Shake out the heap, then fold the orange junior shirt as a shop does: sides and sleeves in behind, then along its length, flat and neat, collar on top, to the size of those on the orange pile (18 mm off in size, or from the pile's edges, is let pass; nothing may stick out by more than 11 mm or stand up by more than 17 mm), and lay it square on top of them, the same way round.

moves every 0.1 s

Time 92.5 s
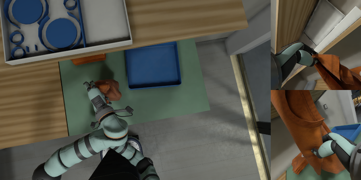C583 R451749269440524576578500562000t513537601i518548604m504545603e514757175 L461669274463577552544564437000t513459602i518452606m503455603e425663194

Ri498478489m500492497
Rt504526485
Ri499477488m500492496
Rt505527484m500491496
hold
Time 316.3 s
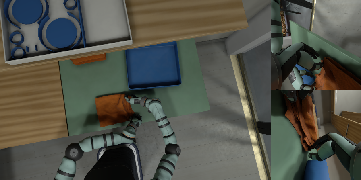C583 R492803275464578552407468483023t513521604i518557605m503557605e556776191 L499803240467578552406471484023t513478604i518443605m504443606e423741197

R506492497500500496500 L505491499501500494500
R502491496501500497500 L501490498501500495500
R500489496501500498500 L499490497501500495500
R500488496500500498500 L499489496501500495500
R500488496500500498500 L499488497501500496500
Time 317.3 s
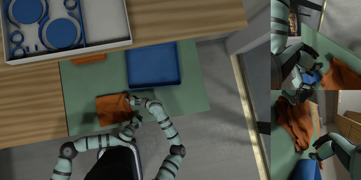C583 R494794273470580553404476483023t513521604i518557605m503557605e562771192 L500794239479581555403486483023t513478604i518443605m504443606e416740199

hold
hold
hold
R499498499 L499498498
R499497499e500501503 Le500500502
Re502503504 L499497499
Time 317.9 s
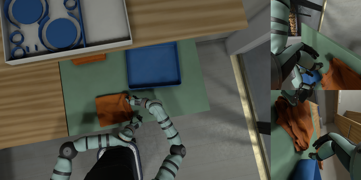C583 R494794273470580553405476483023t513521604i518557605m503557605e562771192 L500794239479581554402486483023t513478604i518443605m504443606e416739199

Re503505504 Le499505504
R500497499e504506505 Le499506505
Re505508506 Le499507507
R499496499e505509507 Le498508508
Re505510508 Le498509509
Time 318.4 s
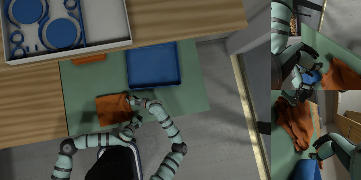C583 R494793273470580553404476483023t513521604i518557605m503557605e565775194 L500794239479581554402486483023t513478604i518443605m504443606e415743202

Re506511508 L499496499e498510509
Re506511509 Le499511510
Re506511509 Le499511510
Re506511509 Le499512510
Re506511510 Le500512510
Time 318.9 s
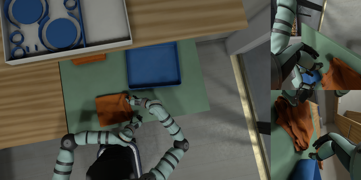C583 R494793273471580553404476483023t513521604i518557605m503557605e569781199 L500793239479581555402486483023t513478604i518443605m504443606e413749208

Re505512510 Le500512510
Re505512510 L500498498e500512510
Re505512510 L500498498e501512510
R500498498e504512510 Le501513510
Re503511510 L499498499e501512509
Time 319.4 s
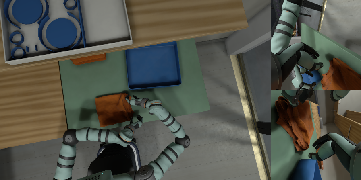C583 R494794273471580553404476483023t513521604i518557605m503557605e573786203 L500794239479581554402486483023t513478604i518443605m504443606e413755213

R499498499e502510509 Le501511507
R499499499e501508507 L499499499e501509506
Re500507506 Le501508505
hold
R499500499e499505504 L499500499e500506502
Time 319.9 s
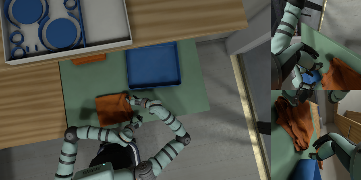C583 R494793273470580553405476483023t513521604i518557605m503557605e575790206 L500793239479581555402486483023t513478604i518443605m504443606e414759216

hold
L499500499
hold
hold
R498500499501500499500t500499500i500501500m500501500 L498500498t500501500i500499500
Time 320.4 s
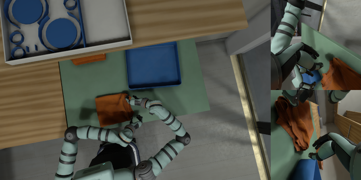C583 R494794273470579553404476483023t513521604i518557605m503557605e575790207 L500794239479581555402486483023t513478604i518443605m504443606e414759217

R497501499t500497500i500503500m500504500 L496501499501500499500t500503500i500497500m500497499
R495501499502500498500t500496500i500504500 L494501499502500498500i500496500
R493501498503500498500t500498500i500503500 L493502498503500498500t500503500
R492502498503500497500t500495500i500506500m500505500 L493503498503500498500t500505500i500495500m500495500
R493503499504501497500t500498500i500502500m500502500 L493503498503500498500t500503500i500497500m500497500
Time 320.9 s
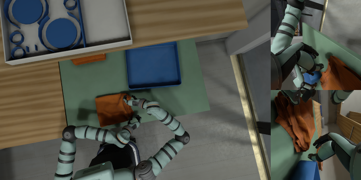C583 R491795273474578557403481482033t513517604i518562605m503562605e574790208 L497795239481579558402490482032t513483604i518438605m504438605e410761218

R494504499504501497500t500492500i500507500m500507500 L493504499504500497500t500507500i500494500m500494500
R494504498504500497500t500498500i500502500m500502500 L494504499504500497500t500503500i500498500m500498500
R495504499503500498500t500493500i500507500m500507500 L495504499t500506500i500495500m500495500
R497505499502501498500i500504500 L496505499501500499500
R498506499 L497506499
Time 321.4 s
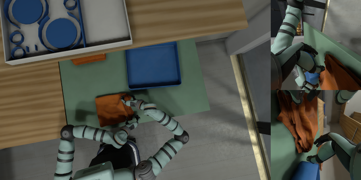C583 R489798273478576561403486483047t512510604i518569605m503569606e573791209 L495798239485577562402495482044t512489604i518432605m504432605e406764218

R498506499 L497506499501500500500
R498506500 L497507500
R498506500 L498507499
R499507499 L499506499
R499507499 L499506499
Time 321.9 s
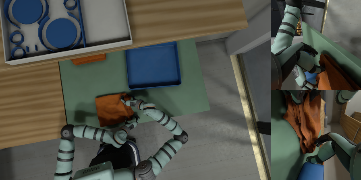C583 R488803273478576561403486482049t512509604i518570605m503570605e573794208 L494803240484576563402495482046t512490604i518432605m504432605e405767218

R499506499 L499507499
R499506499 L499507499
R499505499 L499505499
R499504499 L499504499
R500503499 L500503499
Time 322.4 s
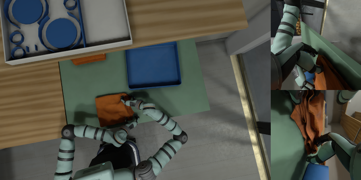C583 R488806274478576561403486482049t512509604i518570605m503570605e572796207 L494806240484576563402494482046t512490604i518432605m504432605e405770219

R500502499 L500502499
L499500499
hold
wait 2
R499499500i500501500 L499500500
L499501501
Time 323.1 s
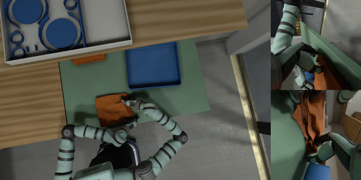C583 R488807274478576561403486482049t512509604i518570605m503570605e572797207 L494807240484576563402495482046t512490604i518432605m504432605e405771218

L499501501
R499500500 L499500501
L499500500t501499500
L499500500t502499501
L499500500
R499500500
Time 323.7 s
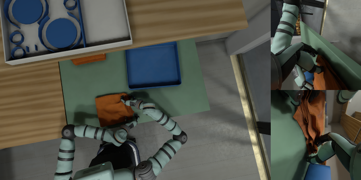C583 R488807274478576561403486482050t512508604i518570605m503570605e572797207 L494808240484576563402495482046t512490605i517432605m504432605e405771218

Ri500500501 L499501501
hold
R499500500
Li501499501
Lt502499500
Ri500499500
hold
Ri501499499 L499501500
hold
Li501499500
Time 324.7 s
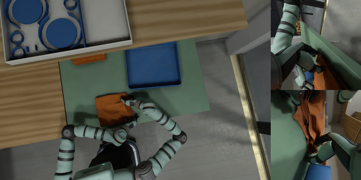C583 R488808274478576561403486482050t512508604i517570605m503570606e572798207 L494808241485576563402495482046t512490605i517432606m504432605e405772218

R499500500 Lt503500499
R499500501
L499502501
hold
R500501500
hold
R499501501 Li502499500
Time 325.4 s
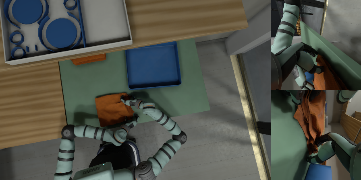C583 R488808274478576562403486482050t512509604i518570605m503570606e571798208 L494808241485576563402495482046t513490604i517432606m504432605e405772218

Ri501499501 Lt502499501
hold
Rt502500501 Li502499500
Rt502500500
hold
Rt502500500
hold
Rt501502500i501498500m500498500 Lt501498500i501501500m500502500
Rt501506500i500497500 Lt501494500i500504500m500501500
Rt501514499i500492499m500495499 Lt501487498i500509499m500504499
Rt502522496i500486498m500493498 Lt502479496i500514498m500506499
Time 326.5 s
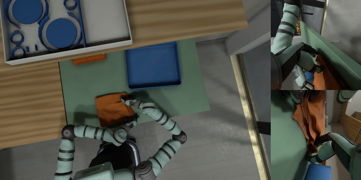C583 R488808275478576561403486482046t512511604i517570606m503569606e571798208 L494808241485576563402495482043t512488605i517432605m504433605e405772218

Ri500486498m500492498 Lt502485498i500511499
R500501500t501510498m500494499 L499501500t501506501i500497501m500500501
Rt500502500i501493499m500496500 Lt502511502i501494501m500500501
Rt500496502i501497500m500499501 L499501500t502512502i501494502
R500502500t499491502i501501500m500502501 L499502501t503508501i501495501
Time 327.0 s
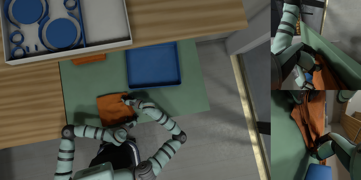C583 R487808275478576562403485482021t513528602i517561604m503560604e571798208 L493808241484576563402495482033t511483604i517439605m504437605e405772218

Rt499487502i501503501m500504501 Lt503506501i501495501
Rt499489502i501503501 Li501494501
Rt500493501
R499502501t500499500i502500501m500499500 Lt502498500i501497501m500502500
Rm500498500 Lt502495499i501501500m500501500
Lt502486498i500507499m500503500
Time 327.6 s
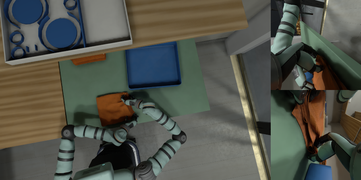C583 R488808275478576562403485482034t512516604i517562605m503563605e571798208 L493808241485576563402495482035t511486605i517439605m504438605e404772218

Ri502500501 Lt503477495i500513497m500506499
Rt500502500i501498500m500498500 Lt503479495i500514497m500507498
R500502500t501504500i501497500m500499500 Lt503482495i500512497m500507498
Rt501512498i500492498m500496499 L499502500t503494499i500505499m500504499
Rt500502500i501498500m500499500 Lt502501501i500502500m500501501
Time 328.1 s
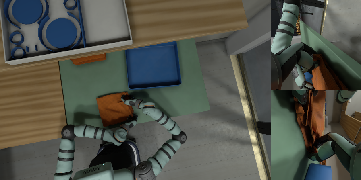C583 R488808275477576561403485482028t513520604i517561605m503561605e571798208 L493808241484576563402495482007t511468601i517450603m504446603e404772218

Rt500508498i501492498m500496499 L499502501t502503502i500501501
Rt501512497i501488498m500495499 Lt502504502i501500501
R500503501t501514496i501487497m500494499 Lt502504502
Rt502516495i500485497m500494499 Lt502504502i501498501m500499501
Rt501509497i500488497 Lt502506502i500495501m500498501
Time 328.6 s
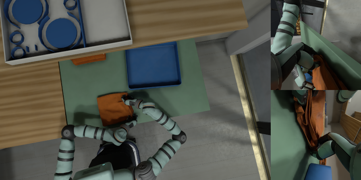C583 R487808275477575562403485482010t513532601i517556604m503554604e571798208 L493808241485576563402495482011t510471603i517450604m504446605e404772218

Rt501503500i501492499m500498500 Lt502507501i500493501m500497500
Rt500499501i501495499 Lt503507501i500492501m500498500
Rt500497502i501496500m500500501 L499503501t503507501i501491502
R500503500t500498501 Lt504504501i501493502m500501500
Rt500498501i501498500m500501501 Lt504501501i501494502m500499500
Rt500497501i501501501 Lt503494500i501499501m500501500
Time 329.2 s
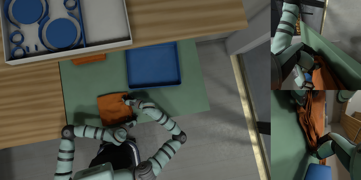C583 R488808275478575562403485482012t513529603i517554605m503553605e571798208 L493808241485576563402495482018t510477604i517448604m504444605e404772218

Rt500495501i501500500 L499503500t504485496i500505499m500504499
Lt505475490i500512495m500508497
Rt500497500i502500500 L499502500t505478491i500512495m500508497
Rt500501500i501498500m500498500 L499502500t505482492i500512495m500507498
Rt501506499m500499500 Lt505482491i500514494m500506498
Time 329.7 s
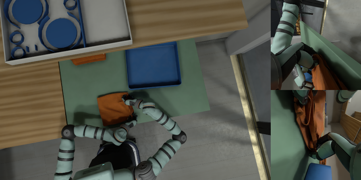C583 R488808275477575562403485482018t512524604i517554605m503554605e571798208 L493809241485576563402495482001t511464601i517451603m504449603e404772219

Rt502518494i500491497m500495498 L499502500
Rt503528488i500483494m500492496 Lt504484492i499513495m500505498
R500503500t504529485i500480492m500490496 L499503500t504482491i498515495m500506498
Rt504525486i500479491m501491496 Lt504480490i498516494m500507497
Rt504524486 L499503501m501507498
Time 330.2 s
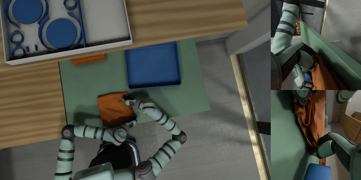C583 R487808275477575562403485482003t514536601i517552604m503551604e571798208 L493809241485576563402495482000t510464601i516452604m503450603e404772218

Ri499479491m501490496 Lt505482492i501515494
Rt502524487i497480492 L499502501t506484493i503513495m501505498
Rt502522489i496482493 Lt506485494i503512495m500505498
Rt502524487i496481492m500489495 Lt505483493i501514495m500506498
R500505500t502526486i497480491m500488495 L499504500t505479490i500516493m500507497
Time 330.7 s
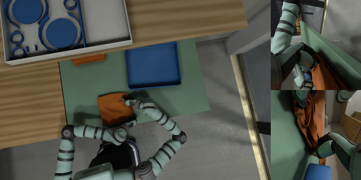C583 R488808275478576562403485482002t514536602i515551604m504550604e571798208 L493808242485576563402495482000t511464602i517452604m504451604e404772218

Rt504526485i502479490 Lt506476487i499519492m500509496
Rt504527484i503478490 Lt506473484i499521490m500511495
Ri503478490 Lt506472484
Rm501489495 Lt506472483i498521489
Lt507471483m501511495
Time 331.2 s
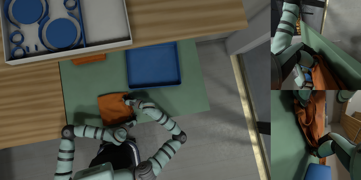C583 R488808275478575562403486482001t515536602i516551605m504549605e571798208 L493808242485576563402495482000t510464602i517453605m503452604e404772218

Ri500477489m500488494 Li499522489
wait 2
Lt507470482
hold
R500501500 L499503500m502511494
R500499500t503528483 L499500500
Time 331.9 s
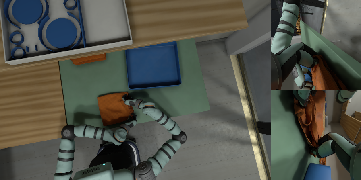C583 R488807275478575562403486482001t515536602i517551605m503548605e571798208 L493808242485576563402495482000t510464602i517453605m503452605e404772219

R499496499499500498500 L498497500i499523488
R498492499 L498493499
R498489499 L498488498
R498487498501500498500 L498486497t505476487i498519491m499509495
R497487497 L498486497t504483492i499514494m499507497
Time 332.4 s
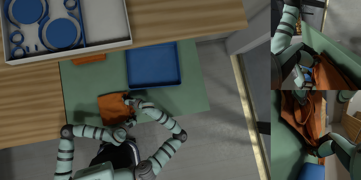C583 R487803275480576562402489482000t515536602i517551605m503548605e571794210 L493804241484576562402495482000t511464602i519453605m504452605e404769219

R496488498501500499500 L497487498t503487495i499511496m500505498
R496487498501500499500 L496487498501500500500
R495487498501500498500 L496487498i497510496
R495488498502500498500 L495487498501500499500
R495488498 L495488498
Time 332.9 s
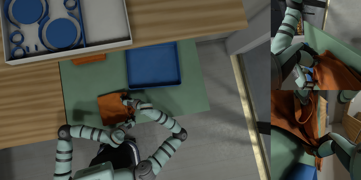C583 R485796274482575563402492482000t515536602i517551605m503548605e570790213 L491797241485576564402496482000t510464603i518453605m504452605e402765218

R495489498501500499500 L495489498501500500500
R495490498501500499500 L495490499
R496492499501500499500 L496492499501500500500
R497494499 L497494499
hold
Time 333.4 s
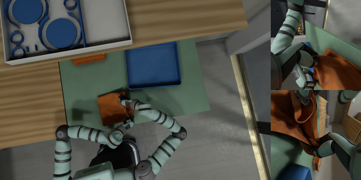C583 R483792274483575564402493482000t515536602i517550605m503548605e569787215 L489793241485575565402496482000t510464603i518453605m504452605e400762218

hold
hold
hold
hold
hold
R499500499
Ri499477489
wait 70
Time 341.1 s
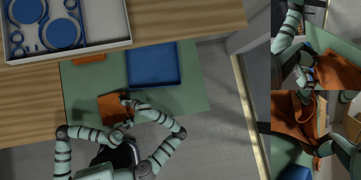C583 R483793274483575564402493482000t516536602i518550605m503548604e569787215 L489793241485575565402496482000t510464603i518453605m504452605e400762218

R500500498 L500500498
R501502498500500501500 L501502498499500501500
R502505498499500502500 L501505497498500502500
R503507498498500502500 L502507497497500502500
R504509498498500502500 L502508497496500502500
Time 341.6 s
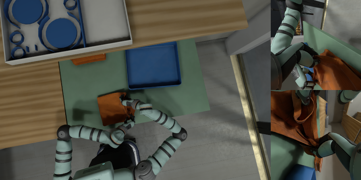C583 R484796274481576563402490482000t516536602i518550605m503548604e570789213 L490796240483577562402492482000t510464603i518453605m504452605e402763218

R504511498498500502500 L502509498496500503500
R503512498499500502500 L503510499496500503500
R503511498 L503510498496499503500
R503510498500500501500 L502509499496499503500
R503508498 L501507499497500502500
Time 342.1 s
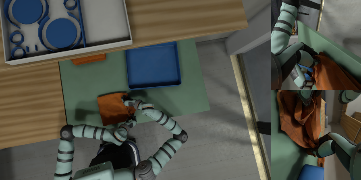C583 R487804273478576561403487482000t516536602i518550605m503548604e572794209 L491803240477580555403485482000t510464603i518453605m504452605e406764218

R502506499 L501505499498500502500
R501504499 L500503499
R500501499500500500500
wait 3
R500499499
Lt504487495
L501498499t503493497i500506497m500502498
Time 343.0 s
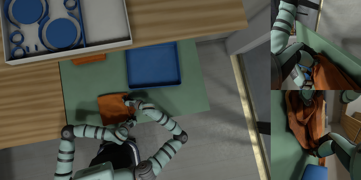C583 R487805273478576561403486482000t516536602i518550605m503548604e572795208 L492804240476581554403483483000t510464603i518453605m504452605e407765218

L502498500t503505500i500497499m499495500
L502498500t502514501i500490500m499491500
L502498499t502515502i500490501m499491501
L502498499499500500500t501513502i500491501
L502498499t500505501i500497500m500498500
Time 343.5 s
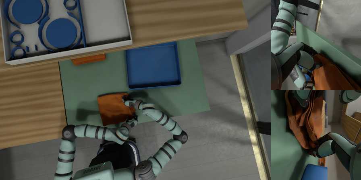C583 R487805273478576561403486482000t516536602i518550605m503548604e572795208 L493804240476581554403483483022t513478604i518443606m503443605e408765218

L502498499
L502498500
L502498500
hold
L500498499
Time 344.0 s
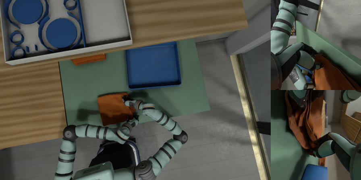C583 R487805273478576561403486482000t516536602i518550605m503548604e572795208 L495804241476581554403483483024t512479605i518442605m503443605e409765218

L500498499
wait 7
L501498499
L503498500
L505498500
L507499500501500500500
